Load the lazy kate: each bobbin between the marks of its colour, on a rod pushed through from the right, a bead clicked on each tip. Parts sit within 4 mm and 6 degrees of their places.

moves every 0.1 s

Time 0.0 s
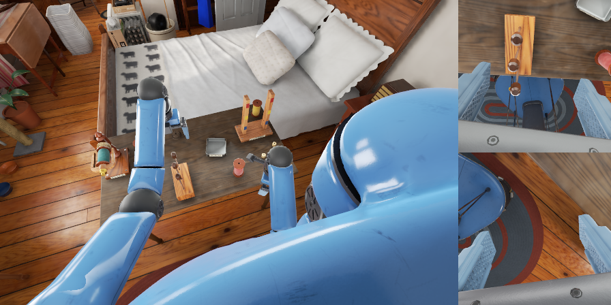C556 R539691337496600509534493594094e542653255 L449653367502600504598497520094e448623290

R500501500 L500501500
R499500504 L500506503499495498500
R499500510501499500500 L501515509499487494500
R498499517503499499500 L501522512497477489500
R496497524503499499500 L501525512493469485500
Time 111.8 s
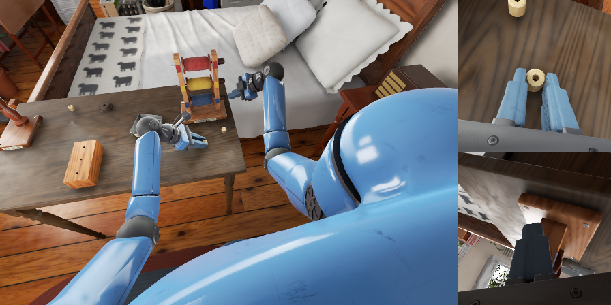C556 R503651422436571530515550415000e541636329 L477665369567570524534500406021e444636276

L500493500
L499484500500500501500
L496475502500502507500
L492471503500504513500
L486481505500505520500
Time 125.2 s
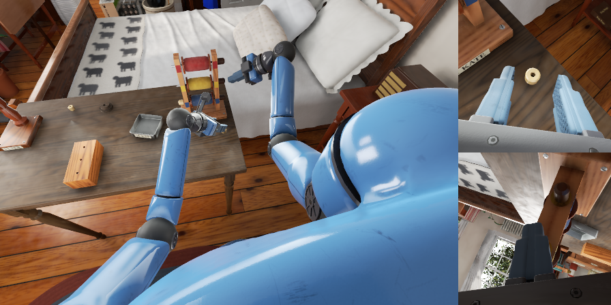C556 R503630423424561523515550414000e544629337 L493651382545571554577500436045e456636275

L502508502
L504516504
L505520505
L505521505
L504520505
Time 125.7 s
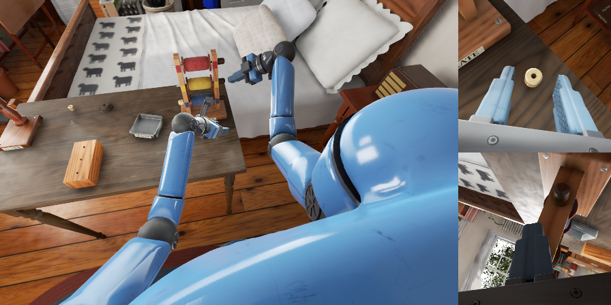C556 R503630423424561523515550414000e544629337 L495659384545571554577500436045e456636275

L503517504
L503513503
L502509502
L501505501
hold
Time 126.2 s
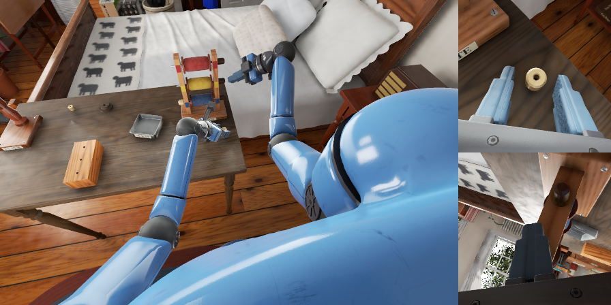C556 R503630423424561523515550414000e544629337 L496665386545571554577500436045e457635276

hold
L500501499500500500460
L500501499500500500460
L500501500500500500460
hold
L500501500500500500469
hold
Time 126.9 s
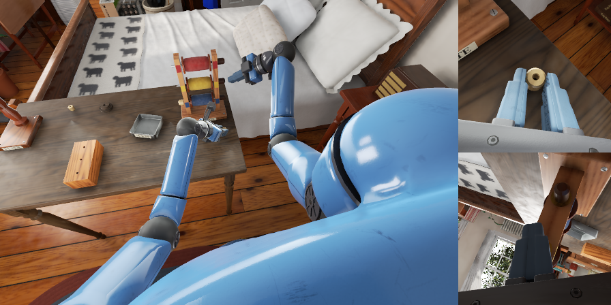C556 R503630423424561523515550414000e544629337 L496665386545571554577500436021e457635276

hold
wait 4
L500493500
L499483499500500501500
L494473498499503506500
L487469497497506513500
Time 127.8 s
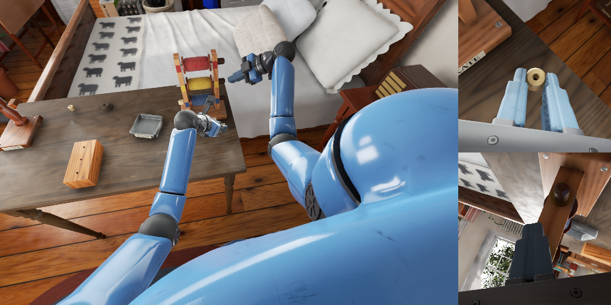C556 R503630423424561523515550414000e544629337 L494656385542574552574504433021e457634277

L478478495495510521500
L470492492493513527500
L467500491491514529500
L466503491491513529500
L465504490491514530500
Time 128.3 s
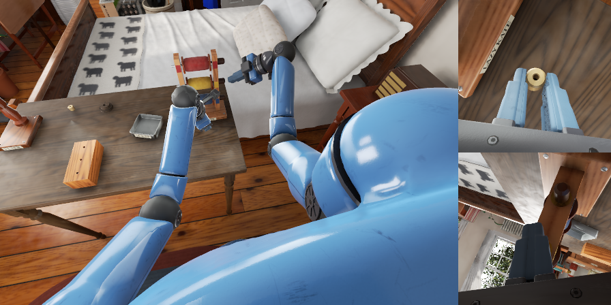C556 R503630423424561523515550414000e544629337 L477652381509594534548526416021e459625286

L465504489490514530500
L465503489489514529500
L464502489489514529500
L464500489489514529500
L465500489488514529500
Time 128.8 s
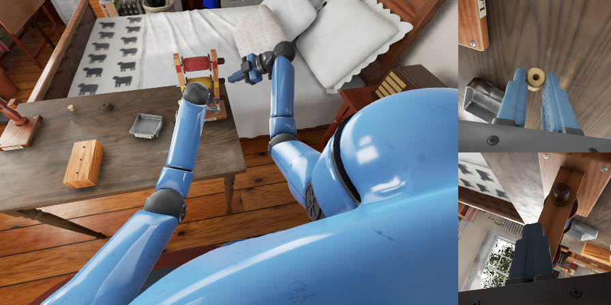C556 R503630423424561523515550414000e544629337 L458652375464591519508523403021e462621289

L466501489487513529500
L468504489487512528500
L473513491489511524500
L479522493491509518500
L488522496494505510500
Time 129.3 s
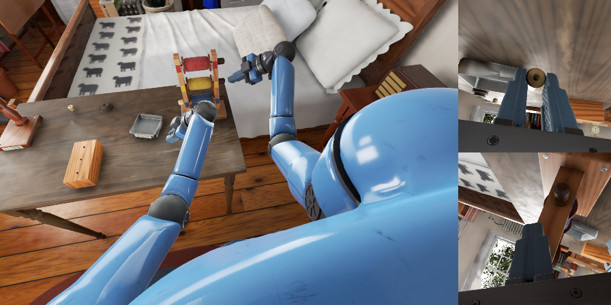C556 R503630423424561523515550414000e544629337 L443658370431571512483501401021e464624286

L496518499
L500510500
hold
L500501500
hold
L500501500
L501505500
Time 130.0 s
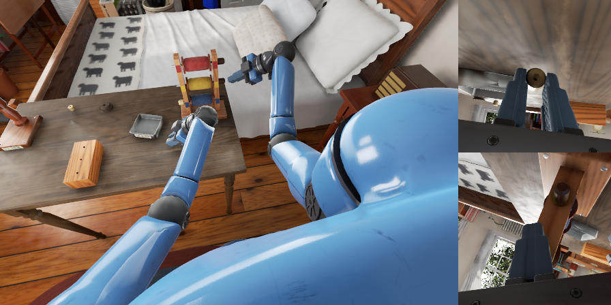C556 R503630423424561523515550414000e544629337 L443662370431571512483500402021e464625286

L502508500
L501507500
L501505500501500499510
hold
hold
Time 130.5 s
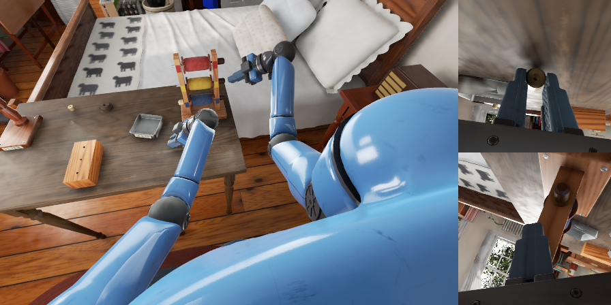C556 R503630423424561523515550414000e544629337 L443664370431571513483501402021e464625285

hold
hold
hold
L499501500499500499500
L499501500498500493500
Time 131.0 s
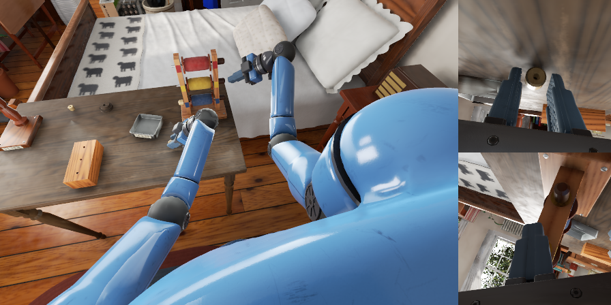C556 R503630423424561523515550414000e544629337 L443664370431572512483500402031e464625286

L498501500498500485500
L498502500497500478500
L497503500495500473500
L497503501495500470500
L498503500495500469500
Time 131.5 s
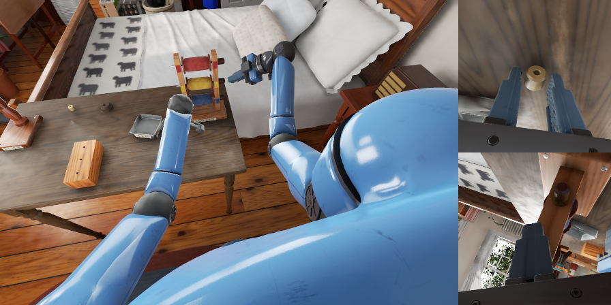C556 R503630423424561523515550414000e544629337 L442665371468594506483500401031e454623289

L499504500495500469500
L499503500495500471500
L499503500496500477500
L500502500498500484470
L501502499499500491500
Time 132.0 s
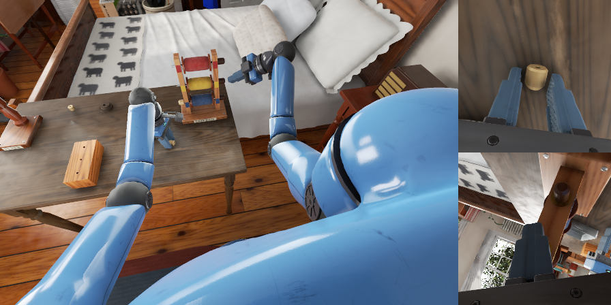C556 R503630423424561523515550414000e545629337 L441666371514599498483500401031e441618293

hold
L500501500
hold
hold
hold
hold
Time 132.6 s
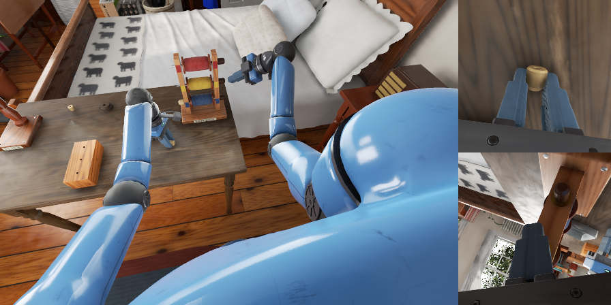C556 R503630423424561523515550414000e544629337 L441667371517599498483501401021e440618293

L500492500
L500483502501500500500
L499475515507498500500
L497470530514496500500
L494469540521494500500
